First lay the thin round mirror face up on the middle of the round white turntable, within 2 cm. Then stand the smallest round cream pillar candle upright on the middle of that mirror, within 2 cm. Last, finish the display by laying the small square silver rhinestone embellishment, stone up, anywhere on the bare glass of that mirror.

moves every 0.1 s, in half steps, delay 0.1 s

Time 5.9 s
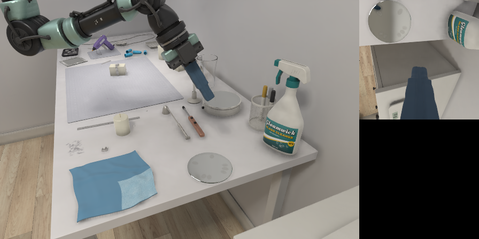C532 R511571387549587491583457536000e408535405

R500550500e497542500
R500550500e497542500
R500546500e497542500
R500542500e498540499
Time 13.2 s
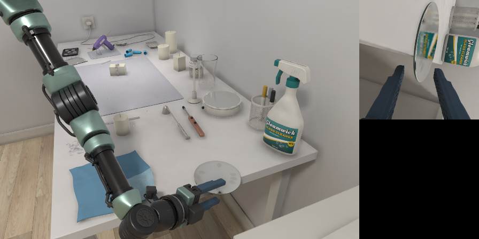C532 R518625367570535563525406523044e434566380

R502490504500500500481
R503484502
R503478502501500498483
R503474502
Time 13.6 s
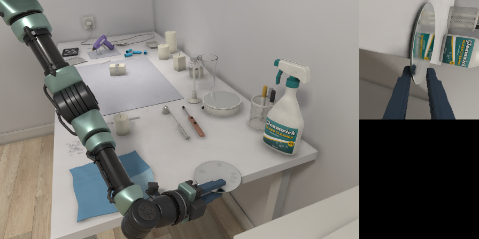C532 R519622368570535563525406524015e434567383

R503474502500500500491
R502482504
R499492502
hold
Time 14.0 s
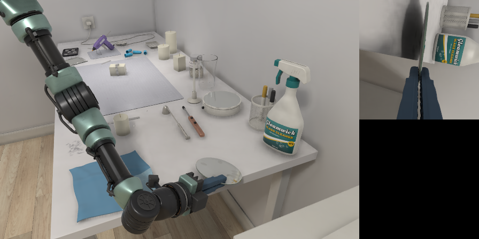C532 R519617368570534563525406523002e433568385

R500500500
hold
hold
R501488508
R504474518500496500500
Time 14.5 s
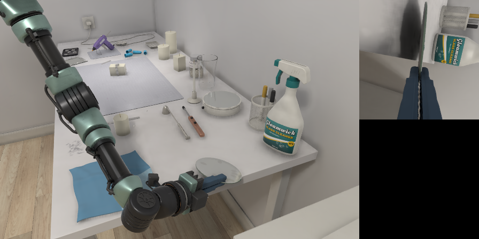C532 R519617369570534563525406523002e432569386

R510456534500494497500
R514448552499492494500
R519458573499488492500
R522472587499486492500
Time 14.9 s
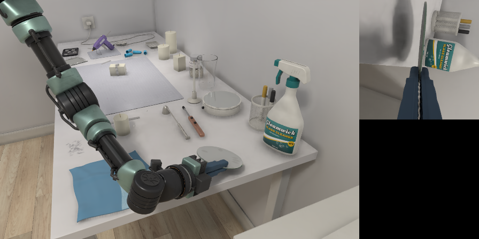C532 R522607378568534566522406526002e430572393

R524482593499486492500
R525488596500486493500
R525490599500486493500
R524492598499486492500
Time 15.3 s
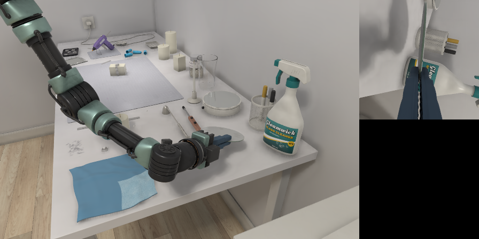C532 R527604399562531572514405529002e428573399

R524492598497486490500
R525490596497486493500
R526490597497486493500
R526490597499486492500
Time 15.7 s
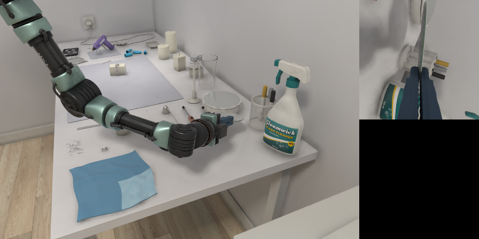C532 R532602421555529578505405532002e430573403

R525492596499486492500
R523496595497486493500
R522500589499488494500
R519508580499490494500
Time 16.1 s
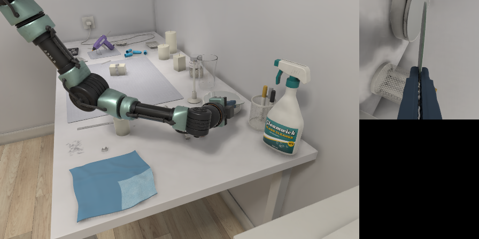C532 R537601442548527583496406533002e435570408

R514510559498494496500
R509508536498496499500
R504504515
R502502504
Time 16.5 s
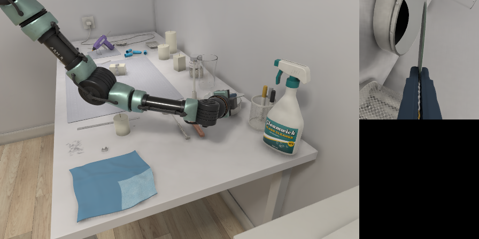C532 R540603453545527585492406534002e439568410

hold
hold
R500504500
R500510500
